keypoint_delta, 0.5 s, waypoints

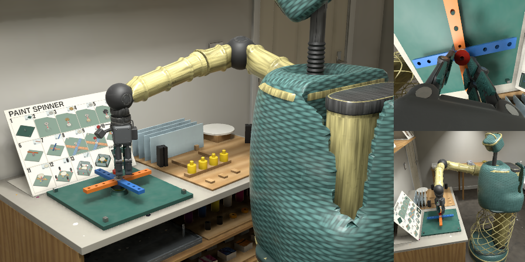R -241 628 1661, 0 100 0, -23 0 97, 31. Base. Camera 731, 0 29 96, 100 1 0

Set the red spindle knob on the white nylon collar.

R499502503499499509503499490 B500500500
